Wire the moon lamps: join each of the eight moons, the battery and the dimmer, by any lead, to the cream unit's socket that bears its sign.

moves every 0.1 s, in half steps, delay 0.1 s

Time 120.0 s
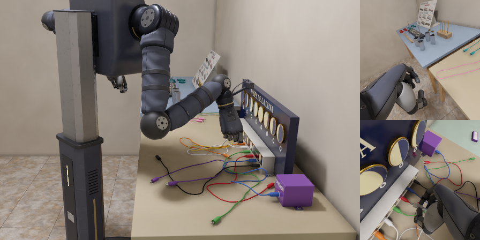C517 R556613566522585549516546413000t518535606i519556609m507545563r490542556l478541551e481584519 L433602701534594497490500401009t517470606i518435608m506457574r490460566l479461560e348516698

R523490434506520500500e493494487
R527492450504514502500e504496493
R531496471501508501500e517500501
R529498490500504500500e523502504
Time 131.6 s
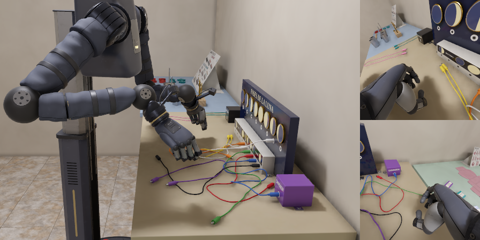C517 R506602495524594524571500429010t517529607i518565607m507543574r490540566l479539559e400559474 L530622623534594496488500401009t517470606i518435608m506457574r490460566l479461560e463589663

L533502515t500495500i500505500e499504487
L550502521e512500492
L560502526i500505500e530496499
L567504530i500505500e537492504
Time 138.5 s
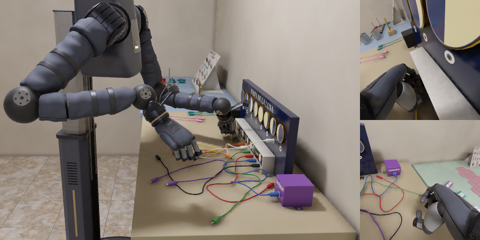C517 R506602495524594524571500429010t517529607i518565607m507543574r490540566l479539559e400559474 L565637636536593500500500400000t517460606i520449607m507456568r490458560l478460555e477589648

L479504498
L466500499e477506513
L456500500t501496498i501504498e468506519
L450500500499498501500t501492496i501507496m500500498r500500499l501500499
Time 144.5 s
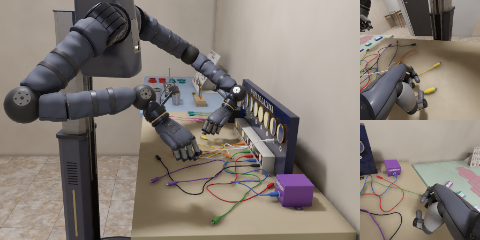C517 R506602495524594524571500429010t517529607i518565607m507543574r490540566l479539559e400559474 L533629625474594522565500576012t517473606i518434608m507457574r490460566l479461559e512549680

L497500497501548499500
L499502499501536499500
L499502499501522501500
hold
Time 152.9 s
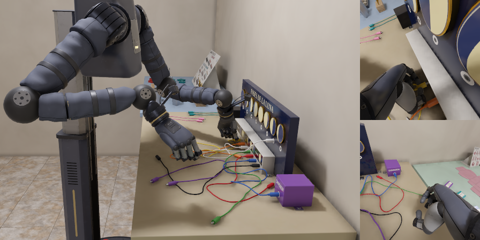C517 R506602495524594524571500429010t517529607i518565607m507543574r490540566l479539559e400559474 L563633615531591473504471405000t518464606i518443608m507455563r490458556l478458551e487584654

L518498499500478506500
L521498502500480506500
L524498502500486503500t504478485i506523480r500499499
L530498505
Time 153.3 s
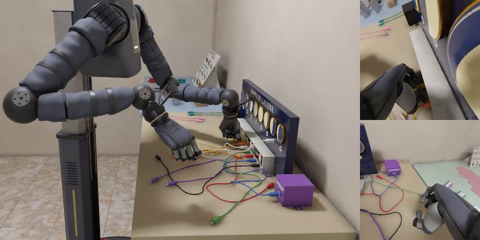C517 R506602494524594524571500429010t517529607i518565607m507543574r490540566l479539559e400559474 L565633614531592477519471406000t516464606i518443608m507455563r490458556l478458551e491583649

L532498505500496500500
L528498504
L525498504
L518498502500504497500
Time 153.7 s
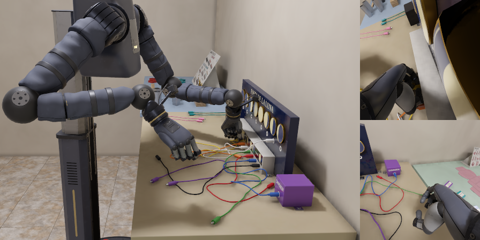C517 R506602495525594524571500429010t517529607i518565607m507543574r490540566l479539559e400559474 L567634615530593479523471407000t513463605i518442609m507455563r490457556l478458551e493582646

L514498500499506496500
L508498500499508496500
L503498500500506497500
L503498500501504499500
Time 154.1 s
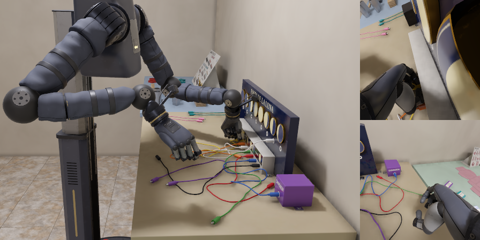C517 R506602495524594524571500429010t517529607i518565607m507543574r490540566l479539559e400559474 L567634615531592477519471406000t513463605i518442609m507455563r490457556l478458551e492582648

hold
hold
L500500500
hold
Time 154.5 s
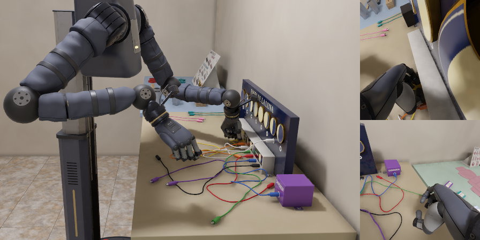C517 R506602495524594524571500429010t517529607i518565607m507543574r490540566l479539559e400559474 L566634615531592477517471406000t514463605i518443609m507455563r490457556l478458551e491583649

hold
hold
L500500500
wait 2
Lt505478485i505524481
Lt504484491i504518488
L503498500t501495498i501506497
L506498500t500501500i500499500
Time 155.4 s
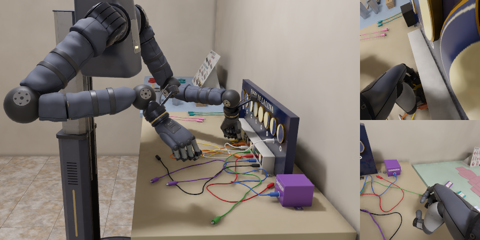C517 R506602495524594524571500429010t517529607i518565607m507543574r490540566l479539559e400559474 L566634615531592477517471406000t515464605i519443609m507455563r490457556l478458551e491583649

L506498500t500503500i500498500
Lt501504500i500497499
Lt500505500i499495499m500500501r500500501
Lt501504501i499494499m500501505r500503503l500500503
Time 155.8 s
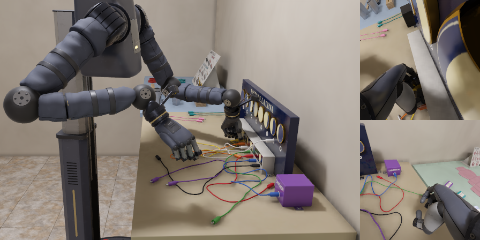C517 R506602495524594524571500429010t517529607i518565607m507543574r490540566l479539559e400559474 L567633615531592477517471406004t515466605i518440609m507455563r490457556l478458551e492582649

Lt502503501m500502507r500502506l500501504
Li500499500m500501507r500501504
Lm499500506r500500506l501503504
L499498501t501500500i500501500l501502503
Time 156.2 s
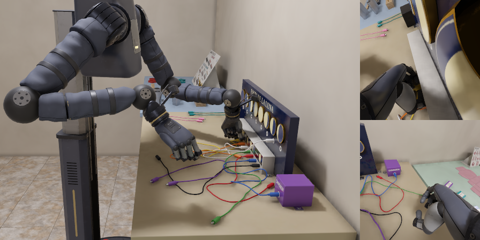C517 R506602495524594524571500429010t517529607i518565607m507543574r490540566l479539559e400559474 L567633615531592477517471406010t516471606i517435608m507457570r490460561l478459555e492582648

L494488503m500500503r500500504l501501503
L484476504
L472464502500506500500l500500502
L460458499501516499500r500500501
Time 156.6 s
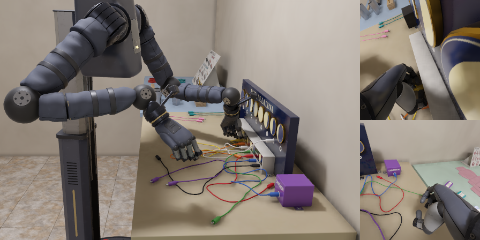C517 R506602494524594524571500429010t517529607i518565607m507543574r490540566l479539559e400559474 L565631615531592477517471406009t517471606i517435608m506457574r490460565l479461558e491583650

L444460487503530500500
L433464472504542499500e475502540
L435470448506556497500e485498533
L441476429506566497500e495496518
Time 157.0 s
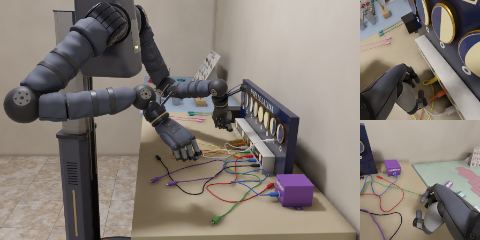C517 R506602495524594524571500429010t517529607i518565607m507543574r490540566l479539559e400558474 L554622612527593473496473404009t517471606i517435608m507457574r490460566l478461560e485584657

L449480416506570497500e505496509
L456482415504574496500e514492506
L457486417506576495500e518490508
L460488420504576493500e522488506
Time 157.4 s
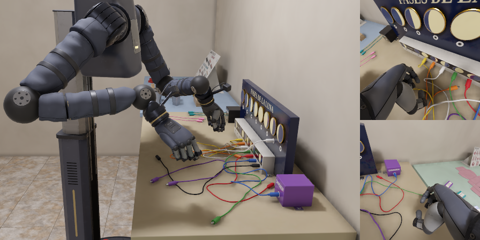C517 R506602494524594524571500429010t517529607i518565607m507543574r490540566l479539559e400559474 L541617595513593467447478418009t517471606i517435608m507457574r490460566l478461560e486583660

L461490421502576493500e522486506
L461492424500576494500e524484505
L463496425500576494500e527484502
L463498422499576493500e528484498
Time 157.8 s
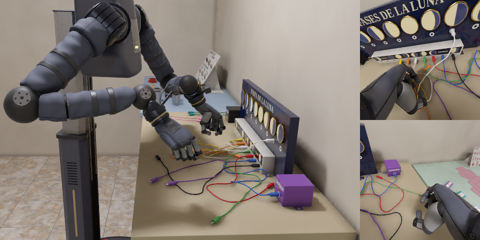C517 R506602495524594524571500429010t517529607i518565607m507543574r490540566l479539559e400558474 L532615577498594466409484461009t517471606i517435608m507457574r490460566l478461560e491580661

L461502421497576491500e531482492
L463504420496576493500
L463508420495576494500
L461510418495576494500
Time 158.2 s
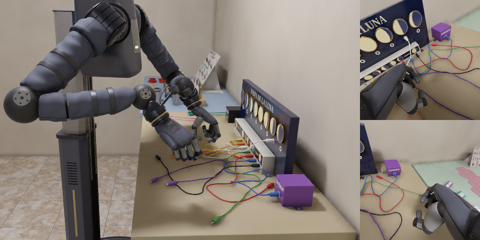C517 R506602495524594524571500429010t517529607i518565607m507543574r490540566l479539559e400558474 L523615560485595471402490518009t517471606i517435608m507457574r490460566l478461560e498576659

L460512414493576496500e548472458
L459514410493574496500
L460514411492568497500
L462514415493562498500
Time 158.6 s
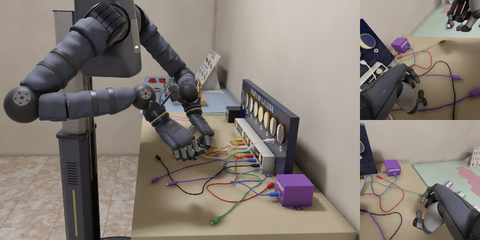C517 R506602495524594524571500429010t517529607i518565607m507543574r490540566l479539559e400558474 L513618542475595480428495569009t517471606i517435608m507457574r490460566l478461560e507571650

L465516425494552500500
L468520434494540500500
L473524448496530501500
L479526463497522500500
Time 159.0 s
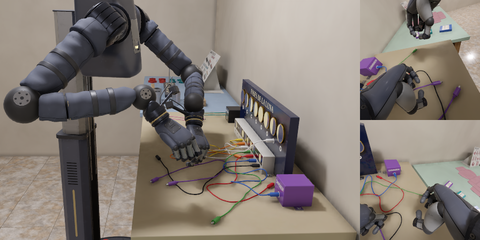C517 R506602494524594524571500429010t517529607i518565607m507543574r490540566l479539559e400558474 L505623525469594488461499592009t517471606i517435608m507457574r490460566l478461560e514566634

L487526477497512500500
L490522490e496502484
L496512498
L500504500500500500500
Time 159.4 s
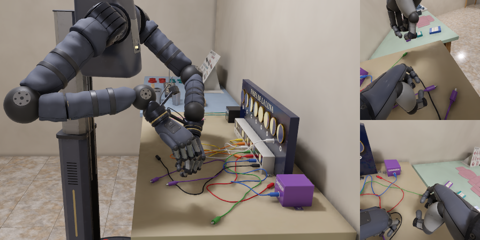C517 R506602494524594524571500429010t517529607i518565607m507543574r490540566l479539559e400559474 L501628520467594490471500596009t517471606i517435608m507457574r490460566l478461560e513565626

hold
hold
L492508497500502500500t500502500i500499499
L485516495500506500500e485516492
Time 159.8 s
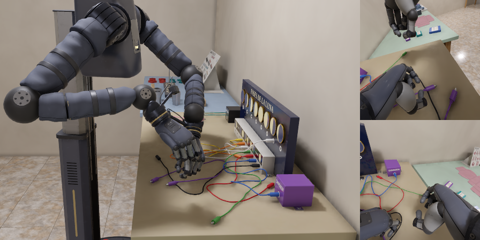C517 R506602495524594524571500429010t517529607i518565607m507543574r490540566l479539559e400559474 L501629520467594490471500596009t517471606i517435608m507457574r490460566l478461560e513565626

L483522494500508500500i500499500e475526491
L485526495500508500500e472526491
L486526497500506500500e473522492
L492520497e477518496
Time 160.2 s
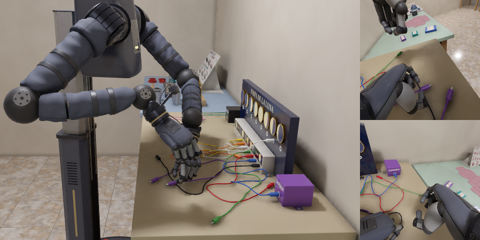C517 R506602494524594524571500429010t517529607i518565607m507543574r490540566l479539559e400559474 L497633519467594492476500597012t517472606i518434608m507457574r490460566l478461560e509569624

L496516498
L497510500
L499506501
hold
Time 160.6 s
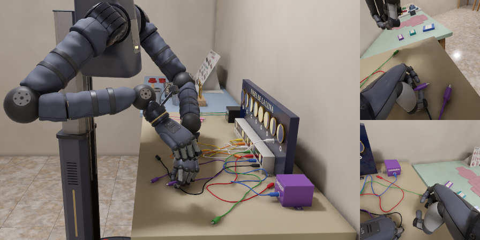C517 R506602494524594524571500429010t517529607i518565607m507543574r490540566l479539559e400559474 L496637518467594492477500597012t517472606i518434608m507457574r490460566l478461560e505572623

hold
hold
Lt500495500i500505500
hold
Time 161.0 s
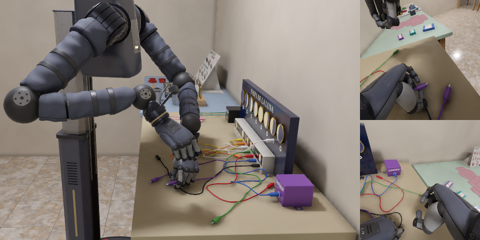C517 R506602494524594524571500429010t517529607i518565607m507543574r490540566l479539559e400559474 L496637518467594492477500597012t517472606i518434608m507457574r490460566l478461560e505572623

Li500505500
Li501505500
Lt500499500i501505500
Lt500498500i501505500
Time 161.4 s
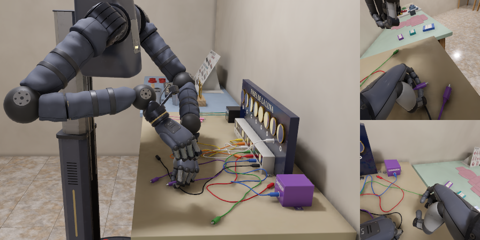C517 R506602495524594524571500429010t517529607i518565607m507543574r490540566l479539559e400559474 L496637518467594492477500597004t517467606i518441608m507457574r490460566l478461560e505572623

Lt500501500i500501499
L501496501t501490495i502510494m500500498r500500498l501500499
L501486501t503480489i504519487m500500497r500500497l501500497
L501474504500498500500t504474484i505523483m500500497
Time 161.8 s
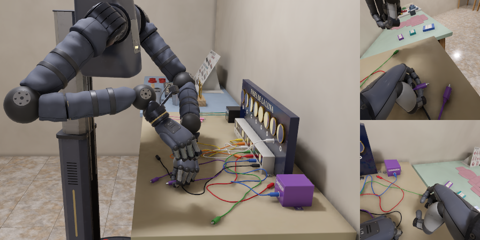C517 R506602494524594524571500429010t517529607i518565607m507543574r490540566l479539559e400559474 L496637519467594492477500597001t517466605i519444607m507457573r490460565l479461559e505572623

L507462516500488500500m500500497r500500497l501499497
L513456534503476500500m500500497r500500497l501499497
L524458557503464500500m500500497
L530464576503452500500m500500497r500500497l500500498
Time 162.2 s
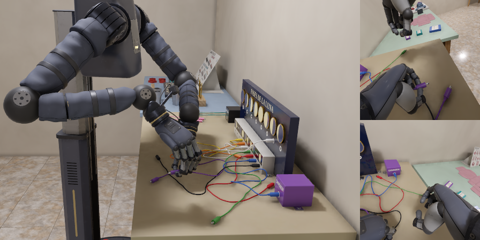C517 R506602494524594524571500429010t517529607i518565607m507543574r490540566l479539559e400559474 L498628524468594489465499594000t517465606i519444607m507457569r490460561l479460555e507572630

L536470587503442503500
L537476592503434503500m500500497r500499497l500500498
L537482592504430502500
L536486587504428502500m500500497r500499498l500499498
